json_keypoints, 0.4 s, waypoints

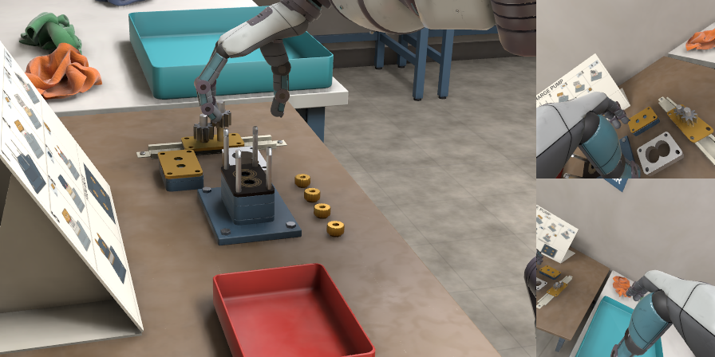R 545 -430 445, 0 0 -100, 100 0 0, 119, tips 21 -14 152, 30 130 154, 6 130 155. L 694 35 127, 4 0 -100, -99 -13 -4, 80, tips 21 -8 153, 34 -108 155, 9 -108 154. Camera 837 1342 585, -12 -91 -40, -99 13 1
{"right": {"points": [544.5, -429.8, 564.8, 475.5, -429.5, 444.5, 614.5, -429.6, 445.0], "thumb": [21.3, -13.5, 151.9], "index": [30.0, 129.6, 153.6], "middle": [5.7, 130.2, 154.5]}, "left": {"points": [690.0, 34.6, 247.0, 644.7, 28.8, 125.3, 744.0, 41.4, 128.9], "thumb": [20.8, -7.7, 153.2], "index": [33.8, -108.0, 154.8], "middle": [9.3, -108.5, 154.2]}}

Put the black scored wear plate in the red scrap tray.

{"right": {"points": [544.5, -429.3, 564.5, 475.4, -429.1, 444.3, 614.4, -429.2, 444.7]}, "left": {"points": [698.5, 120.7, 280.7, 652.2, 115.2, 159.3, 751.6, 127.8, 162.2], "thumb": [20.9, -7.4, 153.2], "index": [33.8, -108.2, 154.8], "middle": [9.2, -108.6, 154.3]}}
